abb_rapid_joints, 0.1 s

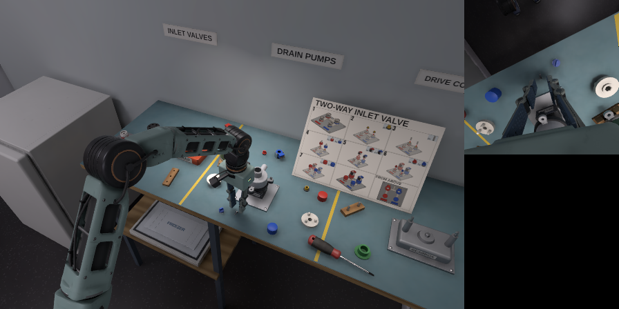R joints -10 37 -27 87 18 61 -10, 573 -78 42, 0 0 -100, 18 98 0, 27. Torso joints 297. Base. Camera -9 -376 868, 65 35 -68, 45 -89 -2
MoveAbsJ [-10.2,36.6,-26.8,86.6,17.7,60.9,-10.3], vmax, fine, tool0;
g_MoveTo 26.9;
Set_torso [296.8];
Set_base [0.0,0.0,0.0];

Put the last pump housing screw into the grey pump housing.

MoveAbsJ [-10.0,37.7,-26.7,86.3,18.1,60.3,-9.8], vmax, fine, tool0;
g_MoveTo 21.9;
Set_base [0.1,0.0,0.0];
